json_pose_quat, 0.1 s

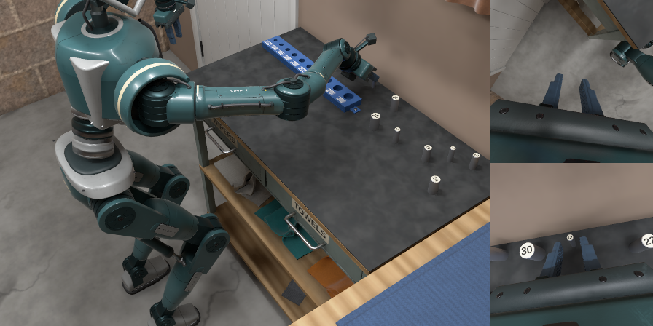R 732 -211 859, 71 3 -71, 4 -100 0, 30. L 350 335 866, 10 0 -100, -86 -51 -8, 30. Base. Camera -279 -1203 1884, 34 62 -71, 84 -54 -6
{"right": {"position": [0.732, -0.211, 0.859], "rotation": [0.010, -0.924, -0.019, -0.382], "gripper": 0.030}, "left": {"position": [0.350, 0.335, 0.866], "rotation": [0.023, -0.868, 0.494, -0.043], "gripper": 0.030}, "base": [0.000, 0.000, 0.000]}

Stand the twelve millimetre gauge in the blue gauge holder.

{"right": {"position": [0.739, -0.211, 0.852]}}
